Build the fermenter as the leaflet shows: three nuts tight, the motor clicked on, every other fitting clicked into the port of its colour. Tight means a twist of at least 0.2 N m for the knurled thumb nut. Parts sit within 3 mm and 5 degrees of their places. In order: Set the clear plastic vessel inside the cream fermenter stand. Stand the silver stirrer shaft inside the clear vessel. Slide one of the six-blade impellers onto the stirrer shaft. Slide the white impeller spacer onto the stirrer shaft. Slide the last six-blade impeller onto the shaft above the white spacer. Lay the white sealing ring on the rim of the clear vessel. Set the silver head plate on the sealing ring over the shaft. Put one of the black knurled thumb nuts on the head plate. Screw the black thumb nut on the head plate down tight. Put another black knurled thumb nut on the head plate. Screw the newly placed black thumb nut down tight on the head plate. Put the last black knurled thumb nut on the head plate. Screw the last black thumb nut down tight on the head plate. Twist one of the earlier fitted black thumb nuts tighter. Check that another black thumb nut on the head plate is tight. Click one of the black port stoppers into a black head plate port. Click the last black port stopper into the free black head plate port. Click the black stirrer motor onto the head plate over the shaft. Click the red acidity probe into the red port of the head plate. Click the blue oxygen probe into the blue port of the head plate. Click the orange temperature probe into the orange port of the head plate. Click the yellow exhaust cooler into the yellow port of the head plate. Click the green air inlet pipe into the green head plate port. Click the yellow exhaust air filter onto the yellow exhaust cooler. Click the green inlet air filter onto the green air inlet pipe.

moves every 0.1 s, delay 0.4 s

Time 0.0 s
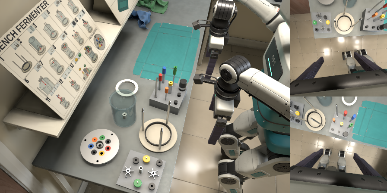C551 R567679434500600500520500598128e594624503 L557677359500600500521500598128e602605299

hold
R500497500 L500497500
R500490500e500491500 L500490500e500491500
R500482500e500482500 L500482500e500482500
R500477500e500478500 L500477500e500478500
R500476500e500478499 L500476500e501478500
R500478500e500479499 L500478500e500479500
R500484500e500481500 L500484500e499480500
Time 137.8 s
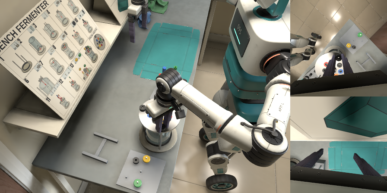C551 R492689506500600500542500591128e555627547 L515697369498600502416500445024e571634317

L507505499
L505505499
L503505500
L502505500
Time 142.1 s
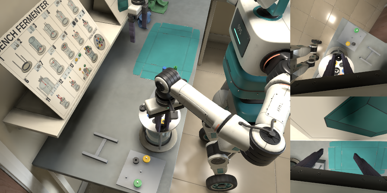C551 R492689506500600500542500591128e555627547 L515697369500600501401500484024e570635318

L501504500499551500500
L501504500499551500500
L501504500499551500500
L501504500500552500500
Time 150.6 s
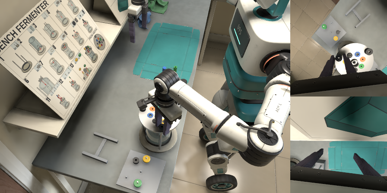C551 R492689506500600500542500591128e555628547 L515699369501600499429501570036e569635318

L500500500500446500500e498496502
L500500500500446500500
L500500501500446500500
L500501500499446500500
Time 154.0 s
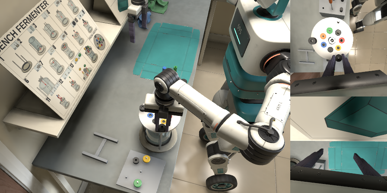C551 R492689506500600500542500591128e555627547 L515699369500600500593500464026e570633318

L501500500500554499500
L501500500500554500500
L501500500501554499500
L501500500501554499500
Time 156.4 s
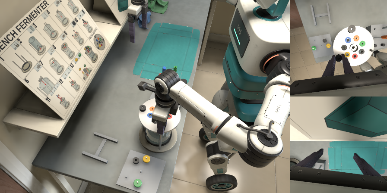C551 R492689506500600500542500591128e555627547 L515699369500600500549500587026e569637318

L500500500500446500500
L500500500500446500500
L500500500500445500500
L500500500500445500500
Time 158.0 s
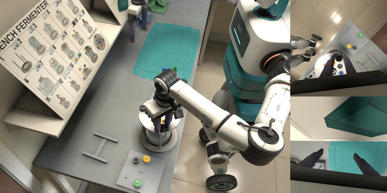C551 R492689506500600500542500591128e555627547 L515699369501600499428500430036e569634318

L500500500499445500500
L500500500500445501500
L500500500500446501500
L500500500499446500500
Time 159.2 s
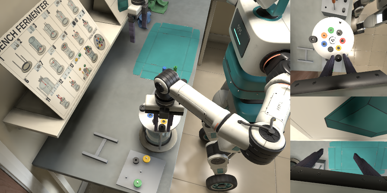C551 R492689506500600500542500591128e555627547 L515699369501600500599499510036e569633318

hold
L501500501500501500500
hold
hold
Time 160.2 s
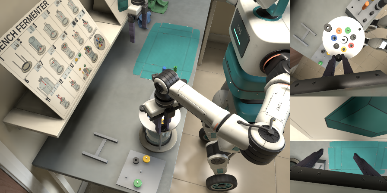C551 R492689506500600500542500591128e555627547 L515699369501600500591500542025e570633318

L501500501500555499500e500499500
L501500501500555500500
L501500501500555500500
L501500500501555499500
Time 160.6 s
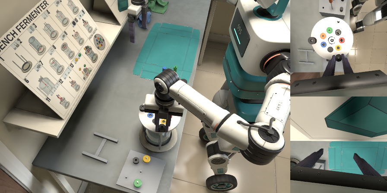C551 R492689506500600500542500591128e555627547 L515699369500600500593499464025e569634318

L501500500501555499500
L501500500500555500500e500500500
L501500500501554500500
L501500500501554499500
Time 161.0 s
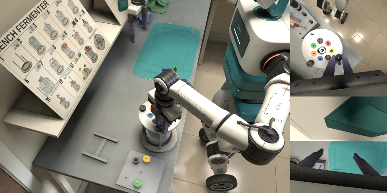C551 R492689506500600500542500591128e555627547 L515699369500600499537499407025e569634318

L501500500500554499500e500499500
L501500500500554499500
L501500500501554499500
L501500500501554499500
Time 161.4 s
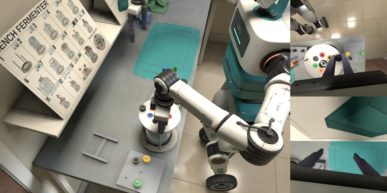C551 R492689506500600500542500591128e555627547 L515699369500600500457500410025e569635318

L501500500500554499500
L501500500500554499500e500499500
L501500500500554499500
L501500500500554499500
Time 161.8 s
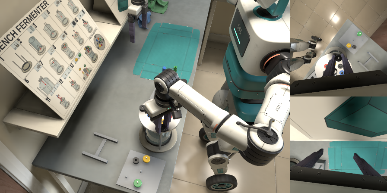C551 R492689506500600500542500591128e555627547 L515699369500600500405500470025e569635318

L501500500500554499500
L501500500500554499500
L501500500500554499500e500498500
L501500500500554499500
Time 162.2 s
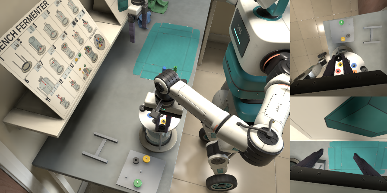C551 R492689506500600500542500591128e555627547 L515699369500600500413500549025e569636318

L500500500500554499500
L500500500500554500500
L500500500501550500511
L501500500501532500500
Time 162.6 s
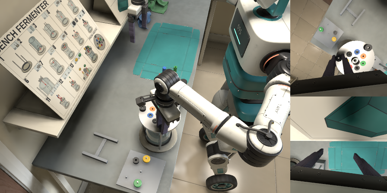C551 R492689506500600500542500591128e555627547 L515699369500600500487500599025e569636318

L500500500500509500500
L500500500500480500500e498496502
L500500500500457500500
L500500500500447500500
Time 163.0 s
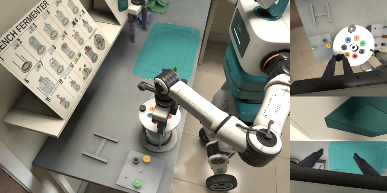C551 R492689506500600500542500591128e555627547 L515699369501600500549500587024e569637318

L500500500499446500500
L500500500499446500500
L500500500500446500500e501496500
L500500500500445500500
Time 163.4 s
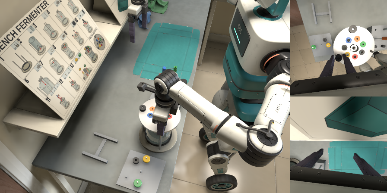C551 R492689506500600500542500591128e555627547 L515699369501600500513500599036e569636318

L500499500500445500500
L500500501500446500500
L500501500500446500500
L500500500499446500500
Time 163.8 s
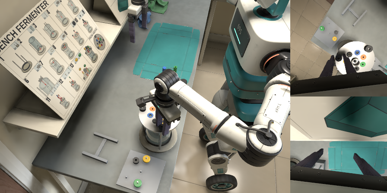C551 R492689506500600500542500591128e555628547 L515700369501600500436501577036e569635318

L500500500499446500500e499496501
L500500500499446501500
L500500500500446501500
L500500500500446500500
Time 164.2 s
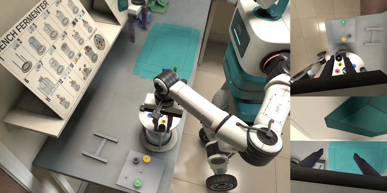C551 R492689506500600500542500591128e555627547 L515700369501600500400501505036e569636318

L500500500500446500500
L500500500499446500500e501495500
L500500500499446500500
L500499500500446501500
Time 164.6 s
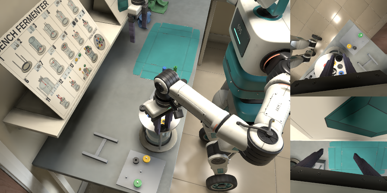C551 R492689506500600500542500591128e555627547 L515700369501600500428500430036e569635318

L500500500500446501500
L500500500499445500500
L500500500499445500500
L500500500500446500500e500498500
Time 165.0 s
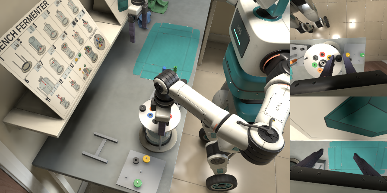C551 R492689506500600500542500591128e555628547 L515699369501600500502500400036e570634318

L500500500500446500500
L500501500500446500500
L500501500500446500500e501497500
L500500500499446500500
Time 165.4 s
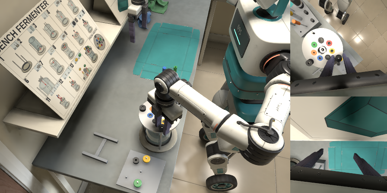C551 R492689506500600500542500591128e555627547 L515699369500600500575499434036e570634318

L500499500499450500477
L500500500500469500500
hold
hold
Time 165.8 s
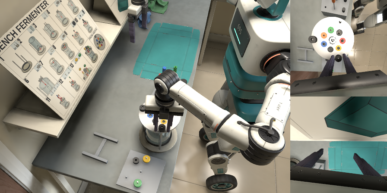C551 R492689506500600500542500591128e555627547 L515700369501600500599499510036e570633318

hold
hold
hold
L501500500500522500500
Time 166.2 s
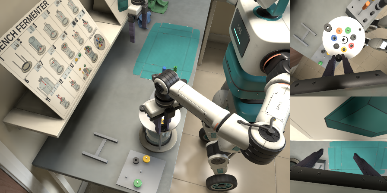C551 R492689506500600500542500591128e555627547 L515700369500600500589500546025e570633318

L501500500500543499500
L501500500500551499500e500499500
L501500500501551499500
L501500500501551499500
L501500500501551499500
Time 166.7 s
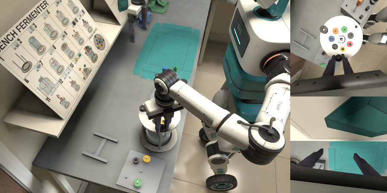C551 R492689506500600500542500591128e555627547 L515700369500600500599500516025e570633318

L501500500500550499500
L501500500500550499500e500499500
L501500500500551499500
L501500500500551499500
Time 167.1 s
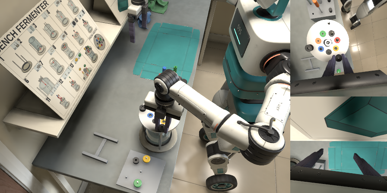C551 R492689506500600500542500591128e555627547 L515700369500600500582500442025e570634318

L501500500500550499500
L501500500500550499500
L501500500500551499500e500499500
L501500500500551499500
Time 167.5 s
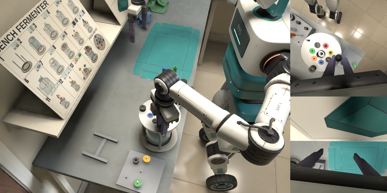C551 R492689506500600500542500591128e555627547 L515700369500600500519500402025e570634318

L501500500500551499500
L501500500501550499500
L501500500501545499500
L501500500501541499500e499498501
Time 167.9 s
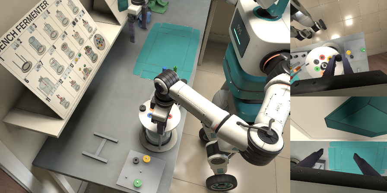C551 R492689506500600500542500591128e555627547 L515700369500600499445500416025e569635318

L501500500501540499500
L501500500501539499500
L501500500501539499500
L501500500500539499500
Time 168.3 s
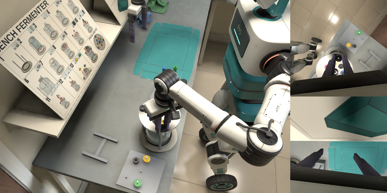C551 R492689506500600500542500591128e555627547 L515700369500600499404500471025e569635318

L501500500500539499500
L501500500500539499500
L501500500500539499500e500498500
L501500500500539499500
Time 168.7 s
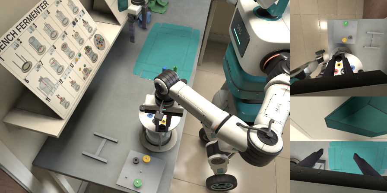C551 R492689506500600500542500591128e555627547 L515700369500600500404500530025e569636318

L501500500500539499500
L501500500500539499500
L501500500500539499500
L501500500500539499500
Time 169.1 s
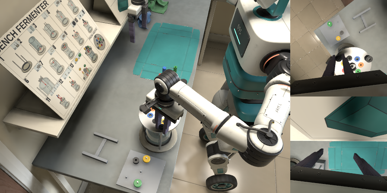C551 R492689506500600500542500591128e555627547 L515700369500600500437500578025e570636318

L501500500500539499500
L501501500500539499500e499497501
L501501500500539500500
L500501500500536500500
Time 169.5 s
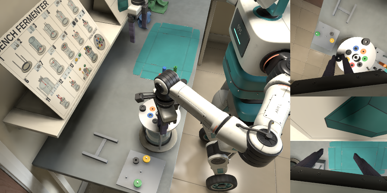C551 R492689506500600500542500591128e555627547 L515700369500600500492500600025e569637318

L500501500500523500500
hold
L500501501500502500500
hold
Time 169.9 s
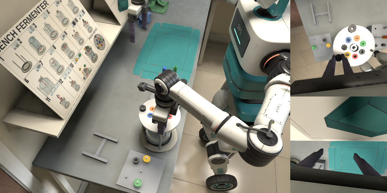C551 R492689506500600500542500591128e555627547 L515700369501600500547500588024e569636318

L500501501500501500512
hold
L500501501500498500500
L500501501500482500500
L499500500500464500500
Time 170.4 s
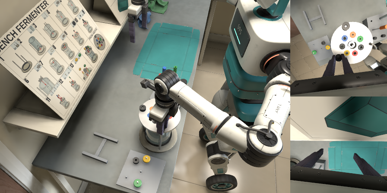C551 R492689506500600500542500591128e555627547 L515700369501600500553500585024e569636318

L499499500500455500500
L500500500500454500500
L500500500499454500500e499496501
L500500500499454500500
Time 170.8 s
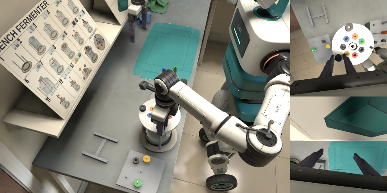C551 R492689506500600500542500591128e555627547 L515700369501600500529500596036e569637318

L499500500500454501500
L500500500500457501476
L500500500500474500500
L500500500
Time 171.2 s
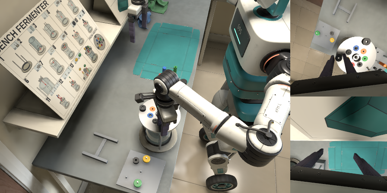C551 R492689506500600500542500591128e555627547 L515700369501600499460501592036e569636318

hold
hold
hold
hold
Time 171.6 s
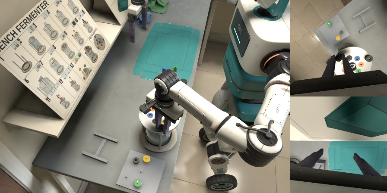C551 R492689506500600500542500591128e555627547 L515700369501600500427501568025e569636318

L500500500500516500500
L500500500500531500500
L500500500500537500500e499498501
L500500500500537500500
L500500500500538500500
L500500500500538499500
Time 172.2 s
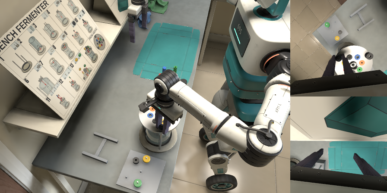C551 R492689506500600500542500591128e555627547 L515700369500600500444500583025e569637318

L500500500500538499500
L500500500500535500500
L500500500500522500500
hold
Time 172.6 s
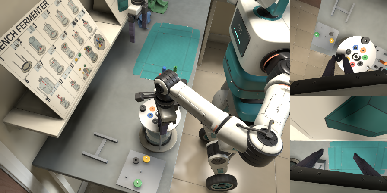C551 R492689506500600500542500591128e555627547 L515700369501600500495500600026e569636318

L500500500500502500500
hold
L500500500500501500512
hold
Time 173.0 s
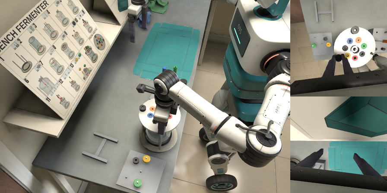C551 R492689506500600500542500591128e555627547 L515700369501600500528500596024e569637318

hold
hold
L500499500
L500495500
L499489501500499499500
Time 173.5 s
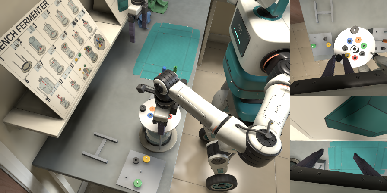C551 R492689506500600500542500591128e555627547 L515700369501600500528500596036e569637318

L492485500499498499500
L483484497499497500504e492490507
L469491494500491501500
L457502490500484501500
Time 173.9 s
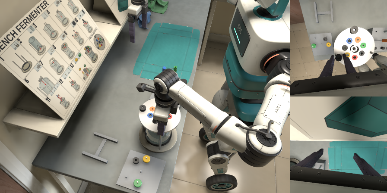C551 R492689506500600500542500591128e555627547 L515698369501600500528500596036e569636318

L456517486500481500500
L462530483500481501500
L474540482499482501500
L484547482499484501500
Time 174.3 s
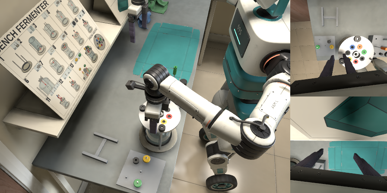C551 R492689506500600500542500591128e555627547 L502694367501600500514500599040e562634324

L492551484500489501500
L497551487
L499546491
L500539495499500501500
